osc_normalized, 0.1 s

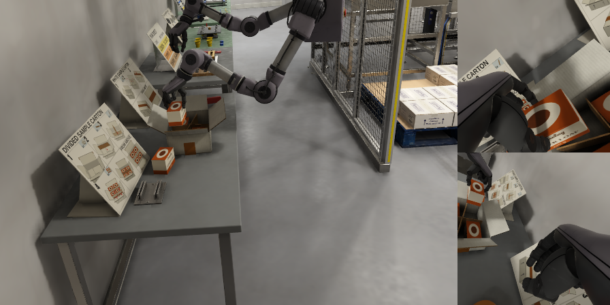R 708 -76 340, 4 11 -99, 48 87 12, 18, tips 15 30 124, 22 63 126, 5 63 125, -11 40 66, -27 38 59. L 571 373 213, -3 0 -100, -96 -29 3, 33, tips 15 -12 124, 23 -77 125, 5 -45 63, -12 -43 55, -28 -41 51. Base. Camera -111 1864 814, 26 -85 -46, -96 -26 -7

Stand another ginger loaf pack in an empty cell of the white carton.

[0.000, 0.000, 0.000, 0.000, 0.000, 0.000, 0.62, 0.000, 0.000, 0.000, 0.000, 0.000, 0.000, 0.000, 0.000, 0.000, 0.000, 0.000, 0.000, 0.000, 0.000, 0.000, 0.002, -0.014, -0.008, 0.000, -0.002, 0.016, 0.62, 0.000, 0.000, 0.000, 0.000, 0.000, 0.000, 0.000, 0.000, 0.000, 0.000, 0.000, 0.000, 0.000, 0.000, 0.000, 0.000, 0.000, 0.000]
